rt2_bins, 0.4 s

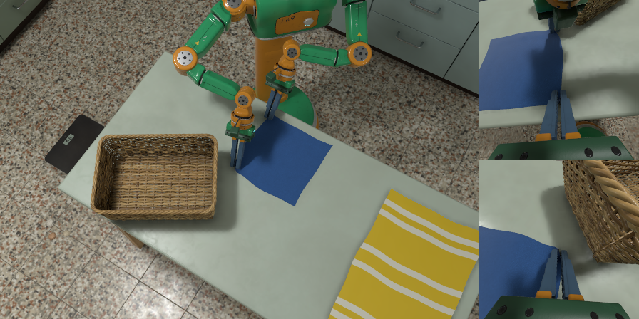R 455 -277 816, 53 -28 -80, -56 -82 -8, 7. L 315 -132 815, 48 -42 -77, -71 -70 -7, 5. Camera 1056 -363 2274, -39 6 -92, 23 97 -3

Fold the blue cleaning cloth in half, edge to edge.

0 126 126 129 128 128 128 238 125 126 129 127 127 128 240
